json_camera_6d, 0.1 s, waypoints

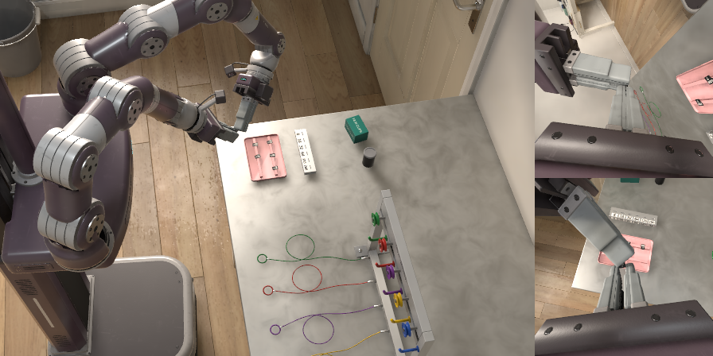R -93 -110 1890, 60 23 77, 49 66 -58, 9. L -66 -130 1887, -33 94 -7, 58 26 77, 0. Camera 1695, 1 -53 -85
{"right": {"position": [-0.093, -0.110, 1.890], "rotation": [0.633, -0.720, -0.285, 0.486, 0.657, -0.576], "gripper": 0.009}, "left": {"position": [-0.066, -0.130, 1.887], "rotation": [-0.747, -0.211, 0.631, 0.579, 0.260, 0.773], "gripper": 0.000}}

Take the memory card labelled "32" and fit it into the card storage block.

{"right": {"position": [-0.093, -0.110, 1.890], "rotation": [0.644, -0.712, -0.281, 0.483, 0.662, -0.573], "gripper": 0.007}, "left": {"position": [-0.066, -0.130, 1.887], "rotation": [-0.746, -0.217, 0.630, 0.581, 0.252, 0.774], "gripper": 0.000}}
